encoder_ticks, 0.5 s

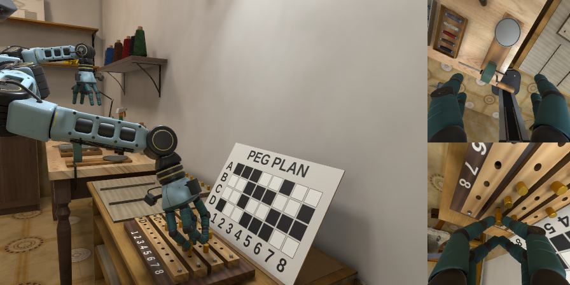R joints 105 132 -114 91 -121 60 141, 151 -757 82, 7 -43 -90, 99 15 0, 7, tips 19 -12 130, 19 11 131, -19 6 128, -19 -6 128. L joints 117 31 -97 88 -67 97 -33, 479 111 340, 0 0 -100, 0 -100 0, 112, tips 19 66 131, 19 -66 131, -19 -66 131, -19 66 131. Torso joints 663. Base. Camera -326 -1101 383, 83 54 -15, 55 -84 4
3245,3545,755,3086,670,2736,3657,7,19,-12,130,19,11,131,-19,6,128,-19,-6,128,3378,2396,940,3050,1284,3154,1678,112,19,66,131,19,-66,131,-19,-66,131,-19,66,131,663,0,0,2048

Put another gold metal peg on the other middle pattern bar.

3253,3538,726,3071,664,2712,3666,0,19,-1,125,18,-7,123,-19,-6,122,-19,5,123,3378,2396,940,3050,1284,3154,1678,112,19,66,131,19,-66,131,-19,-66,131,-19,66,131,663,0,0,2048
